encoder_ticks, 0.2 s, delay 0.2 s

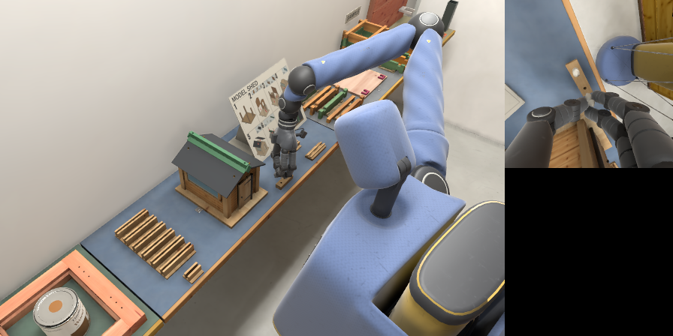R joints 126 52 -120 134 -62 27 11, 515 -197 73, -17 23 -96, -93 29 23, 0, tips 0 -12 176, 15 14 178, -15 3 175. Torso joints 506. Base. Camera -148 535 1066, 53 -47 -70, -65 -76 2
3484,2640,682,3574,1338,2351,2175,0,0,-12,176,15,14,178,-15,3,175,506,0,0,2048

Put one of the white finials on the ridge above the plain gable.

3533,2646,696,3576,1325,2396,2238,0,0,-2,172,15,3,175,-15,3,175,507,0,0,2048
